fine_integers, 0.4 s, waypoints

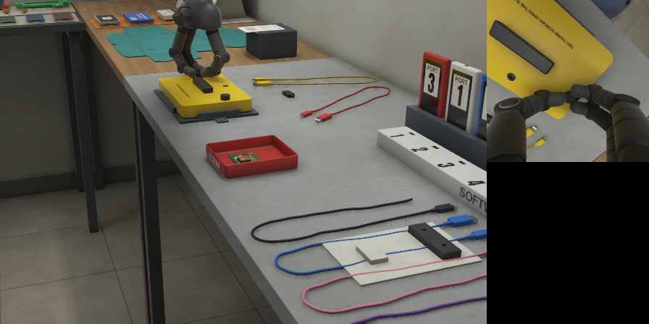R 669 -448 887, -1 1 -100, 19 98 0, 6, tips 0 -15 158, 15 13 161, -15 14 160. Base. Camera -636 -1196 1278, 83 41 -37, 44 -90 -1
66914,-44765,88652,-2949,-31162,-72,626,0,-1497,15831,1517,1318,16061,-1517,1439,16047,0,0,0

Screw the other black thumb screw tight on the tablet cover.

66825,-44544,88603,-14841,-27605,11,0,0,103,14872,1517,-96,15172,-1517,-115,15203,1,-4,-3
